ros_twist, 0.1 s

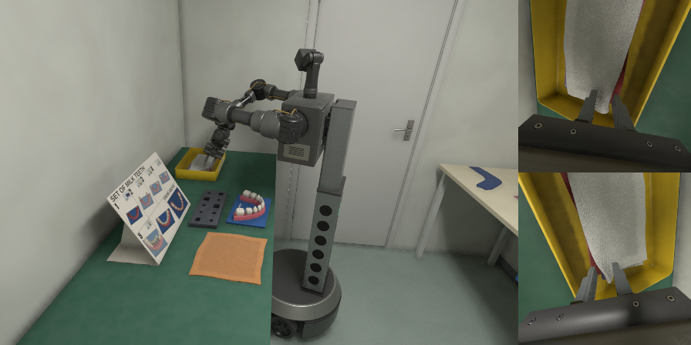R 634 -160 863, 36 11 -93, 89 27 38, 28. L 581 18 864, 36 10 -93, -89 -26 -38, 28. Base. Camera -221 1431 1588, 30 -85 -43, -93 -35 6

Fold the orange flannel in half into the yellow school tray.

right_twist: {linear: {x: -0.024, y: -0.002, z: 0.103}, angular: {x: -0.05, y: 0.11, z: 0.00}}
right_gripper: {position: 0.028}
left_twist: {linear: {x: -0.021, y: -0.004, z: 0.103}, angular: {x: -0.06, y: 0.10, z: 0.00}}
left_gripper: {position: 0.028}
cmd_vel: {linear: {x: 0.000, y: 0.000}, angular: {z: 0.00}}
